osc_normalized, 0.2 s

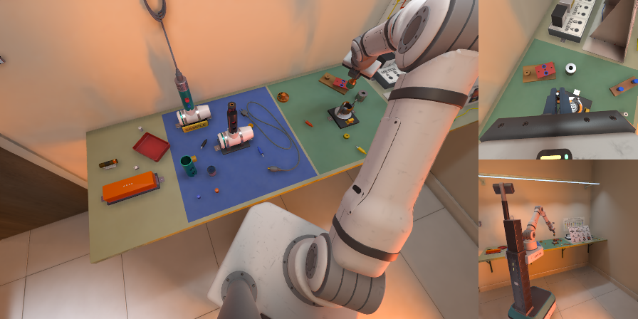R 776 77 182, 56 -16 -82, -27 -96 0, 5. Base. Head 28 63. Camera -20 179 739, 40 21 -89, 47 -88 0

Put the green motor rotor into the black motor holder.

[-0.178, -0.129, -0.066, 0.003, -0.024, -0.148, 0.99, 0.000, 0.000, 0.000, 0.000, 0.000]
